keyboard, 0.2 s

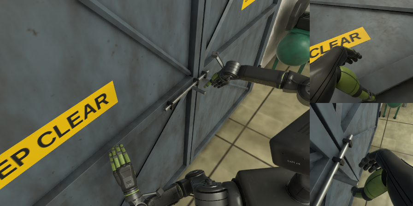R 237 727 869, -56 80 20, 62 25 74, 51, tips 15 14 124, 21 80 125, 4 80 125, -12 81 122, -27 83 109. L -184 762 481, -40 11 91, 3 99 -11, 92, tips 15 7 124, 21 -101 126, 4 -100 125, -12 -101 122, -28 -100 105. Camera 1835, -5 70 72, 100 7 0

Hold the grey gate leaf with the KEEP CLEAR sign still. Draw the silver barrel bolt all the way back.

R> a2 f3 w1 e1 j1 L> a2 f7 w2 i1 q1 x1
